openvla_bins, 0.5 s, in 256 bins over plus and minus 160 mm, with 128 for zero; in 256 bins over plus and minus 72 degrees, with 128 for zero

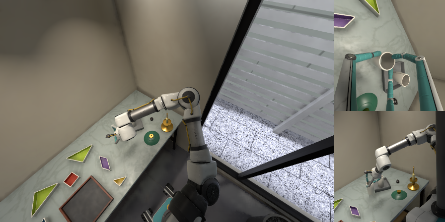R -355 153 915, -51 14 85, 21 -94 28, 45, tips 0 -34 199, 12 7 195, -30 22 200. Base. Camera 974, 0 -58 -81

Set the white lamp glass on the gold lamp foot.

158 67 62 128 137 139 43 128 128 128 128 128 128 128 128 128 128 128 128
